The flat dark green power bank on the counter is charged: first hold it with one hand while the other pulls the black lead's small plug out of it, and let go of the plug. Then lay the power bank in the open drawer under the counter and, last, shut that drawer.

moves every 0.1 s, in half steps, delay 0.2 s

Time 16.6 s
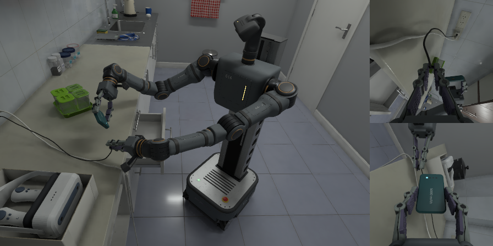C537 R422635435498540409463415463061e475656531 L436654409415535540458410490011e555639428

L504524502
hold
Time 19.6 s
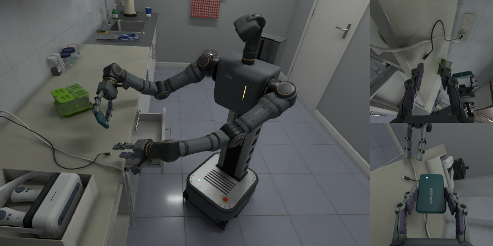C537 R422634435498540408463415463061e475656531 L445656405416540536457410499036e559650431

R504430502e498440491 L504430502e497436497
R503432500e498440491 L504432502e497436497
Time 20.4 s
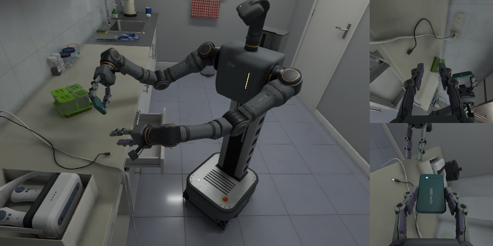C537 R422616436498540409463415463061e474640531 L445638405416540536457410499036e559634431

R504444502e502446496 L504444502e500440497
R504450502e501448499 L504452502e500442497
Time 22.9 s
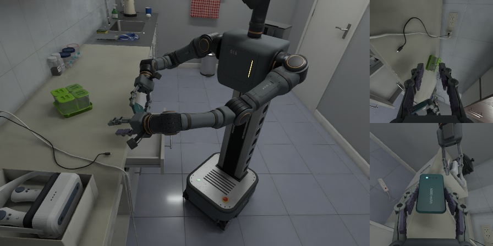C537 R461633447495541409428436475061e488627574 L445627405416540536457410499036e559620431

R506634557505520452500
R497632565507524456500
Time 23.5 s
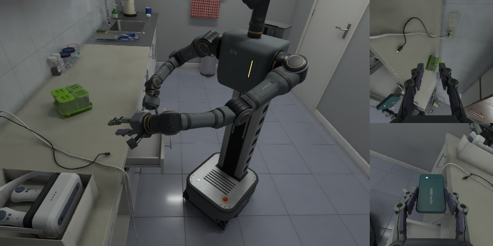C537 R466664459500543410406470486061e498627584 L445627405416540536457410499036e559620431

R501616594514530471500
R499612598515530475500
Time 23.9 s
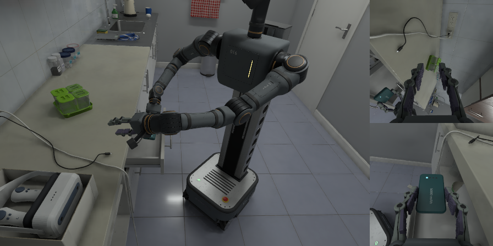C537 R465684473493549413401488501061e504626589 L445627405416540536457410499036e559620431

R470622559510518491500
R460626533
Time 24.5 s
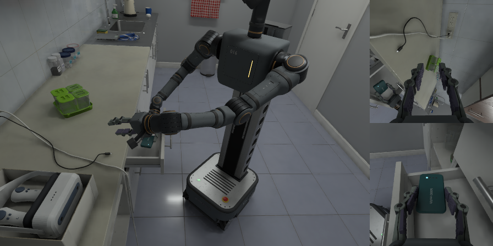C537 R460712488486557419401498516061e517640584 L445627405416540536457410499036e559620431

R493558495
R499532499500500500500
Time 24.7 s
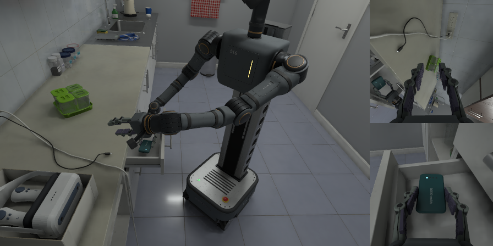C537 R456722488486557419401499516061e518647576 L445627405416540535456410499036e559620431

hold
hold
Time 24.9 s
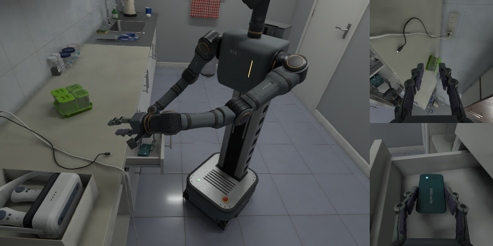C537 R455729487486557419401499516061e518650570 L445627405416540535457410499036e559620431

hold
hold
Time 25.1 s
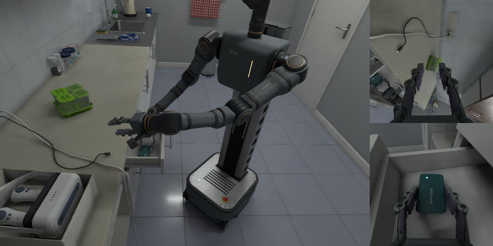C537 R455732487486557419401499516061e518651568 L445627405416540536457410499036e559620431

hold
hold
R500496500
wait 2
R500500500
R501504501
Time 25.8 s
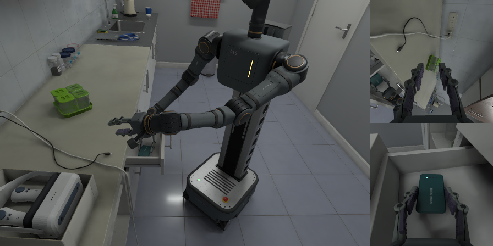C537 R454732487486557419401499516061e518651568 L445627405416540536457410499036e559620431

R501508501
R503510500
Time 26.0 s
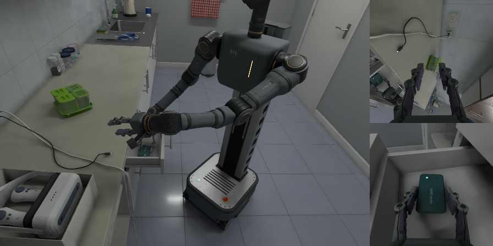C537 R454732487486557419401499516061e518651568 L445627405416540536457410499036e559620431

R503512500
R503512500
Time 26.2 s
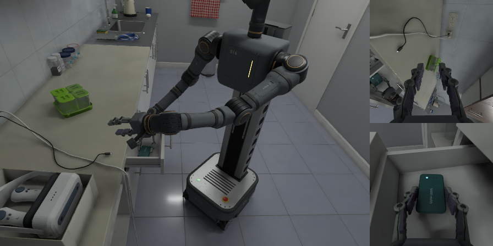C537 R454733487486557419401499516061e518651568 L445627405416540536457410499036e559620431

R503512500
R501512501
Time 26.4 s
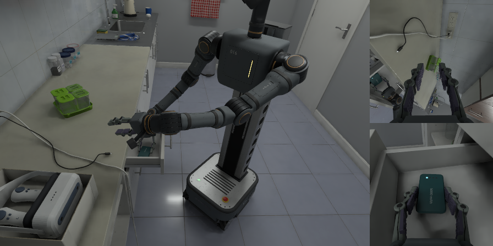C537 R454734487486557419401499516061e518652567 L445627405416540536457410499036e559620431

R501496501
R501496501
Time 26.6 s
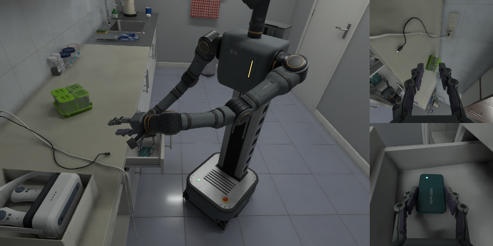C537 R454735487487557419401500516061e518652566 L445627405416540536457410499036e559620431

hold
hold
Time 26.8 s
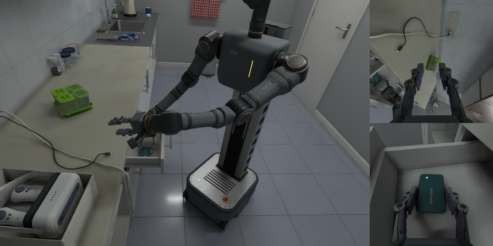C537 R454735487487557419401500516061e517652565 L445626405416540536457410499036e559620431

hold
hold
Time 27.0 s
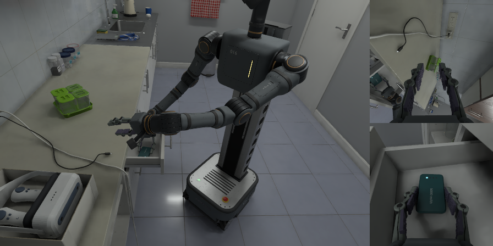C537 R454735487486557419401500516061e518652566 L445627405416540536456410499036e559620431

R503498500500500500510
hold
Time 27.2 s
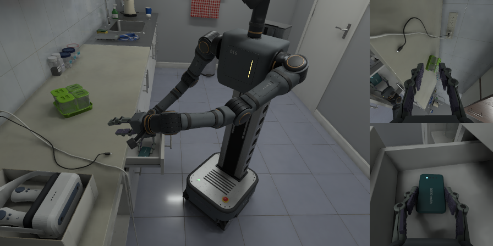C537 R454735487486557419401499516061e518652566 L445627405416540536457410499036e559620431

hold
hold
hold
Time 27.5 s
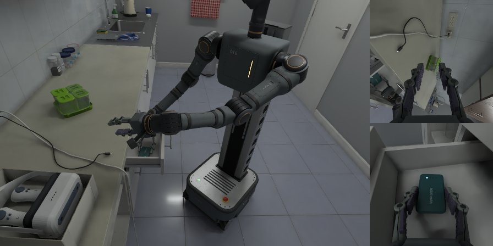C537 R454735487486557419401500516062e518652566 L445627405416540536457410499036e559620431

hold
R500496500
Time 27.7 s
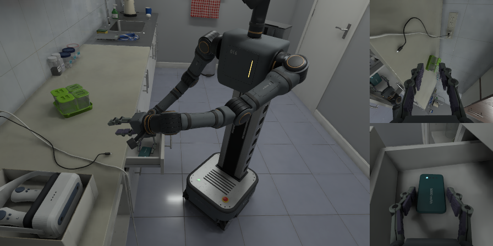C537 R454735487486557419401500516071e518652566 L445627405416540536457410499036e559620431

R501486501
R501472504501500501500
R508442506
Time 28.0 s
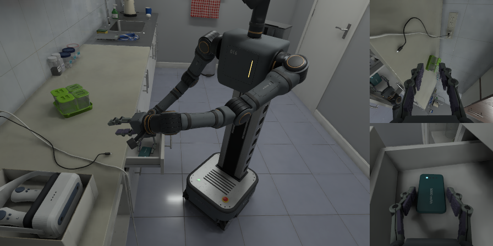C537 R454735487486557419401500516071e518652566 L445627405416540536457410499036e559620431

R517412507501502501500
R530382503
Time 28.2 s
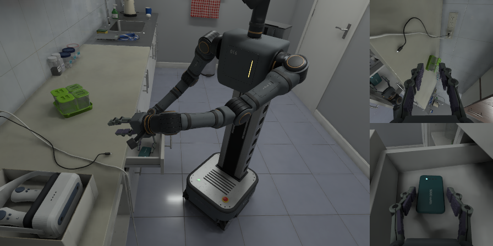C537 R454734487486557419401499516071e518652567 L445627405416540536457410499036e559620431

R545368502500500500460
R565368495498496504460
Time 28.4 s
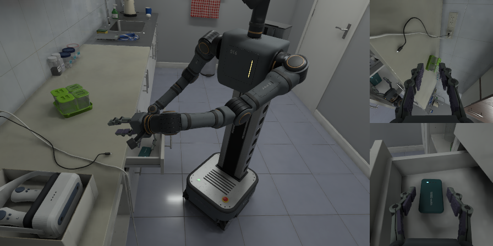C537 R455726488485558420401499517071e518649572 L445627405416540536457410499036e559620431

R581380486498492507460
R599422473496486517460
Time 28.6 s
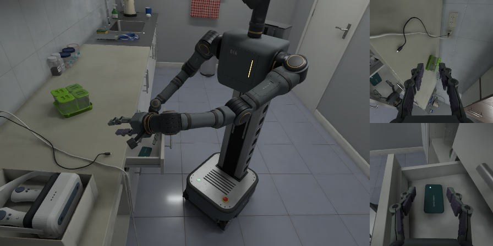C537 R458715489485558420402498517069e517642581 L445627405416540536457410499036e559620431

R611470459497480530460
R613506446498476542460
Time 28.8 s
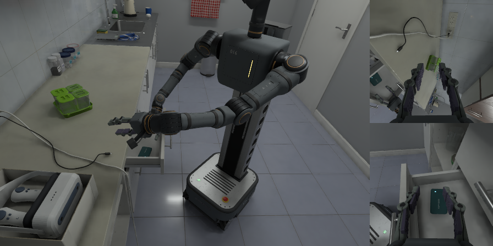C537 R465706488485558420401496515047e515634589 L445627405416540536457410499036e559620430

R608518438503476548500
R597518434507480550500
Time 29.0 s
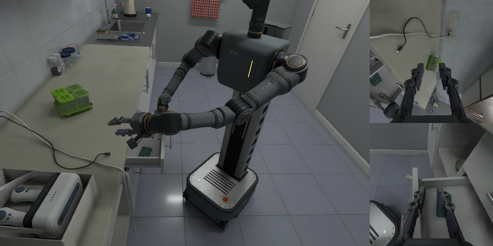C537 R474704484485556419401488510019e517631592 L445627405416540536456410499036e559620430

R584516432513484550500
R572518430519488551500
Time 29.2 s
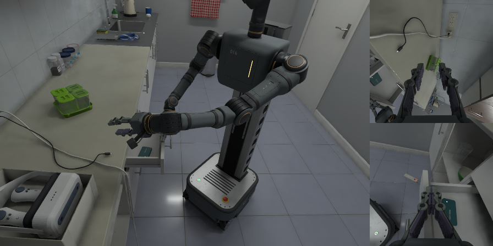C537 R482706479482554418404474504000e530639589 L445627405416540536457410499036e559620430

R560526430523490549500
R541554441521492538500
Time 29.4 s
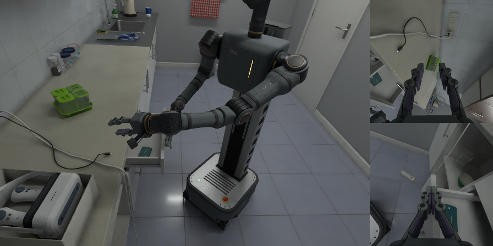C537 R489707474478554419408460499000e543645583 L445627405416540536457410499036e559620430

R521584460516496523500
R494588481
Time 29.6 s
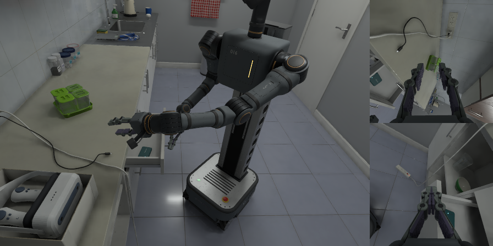C537 R493710468472556422415448494000e557649573 L445627405416540536457410499036e559620430

R468564494504500504500
R449534500501502501500
